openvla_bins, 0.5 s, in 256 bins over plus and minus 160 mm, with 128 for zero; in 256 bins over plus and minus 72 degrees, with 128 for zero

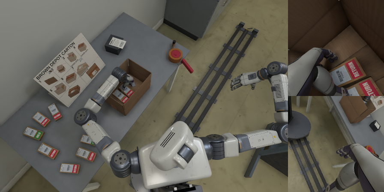R 601 -47 1122, 14 40 90, -99 0 16, 96, tips 15 -12 123, 21 106 124, 4 107 125, -12 107 122, -28 104 102. L -122 -60 1313, -22 61 76, -56 55 -62, 81, tips 15 1 124, 24 -95 125, 6 -95 126, -10 -40 65, -21 -39 58. Base. Camera 1227, 3 -40 -92

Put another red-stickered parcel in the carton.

128 128 128 128 128 128 255 128 128 128 128 128 128 128 128 128 128 128 128 128 128 128 130 94 48 128 128 128 216 128 128 128 128 128 128 128 128 128 128 128 128 128 128 128 128 128 128
